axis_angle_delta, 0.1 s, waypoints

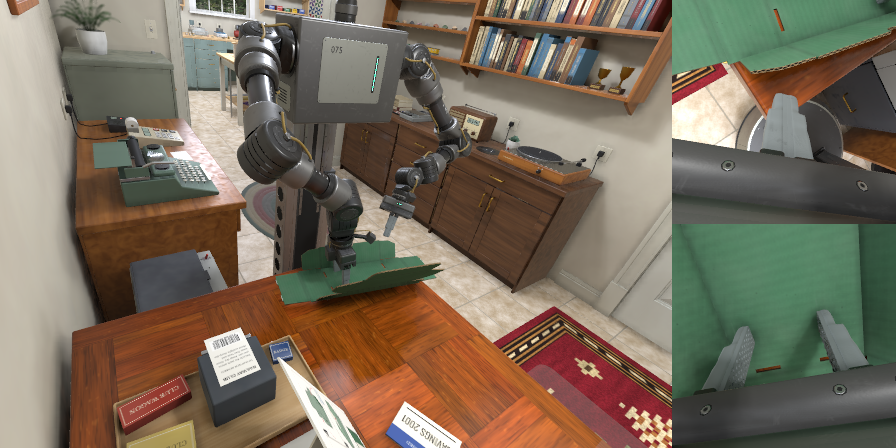R 387 -104 16, 2 13 -99, 99 -14 0, 60. L 295 126 62, 32 -48 -82, -65 -74 18, 0. Base. Camera 1027 -567 668, -72 47 -52, 48 87 13

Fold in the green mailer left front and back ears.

right position: -0.1 0.0 -0.8; rotation: 0.93 -0.36 0.11 0.7; gripper: 6.0
left position: 1.1 -0.1 -1.0; rotation: -0.25 0.95 -0.20 0.1
base: 0.0 0.0 0.0
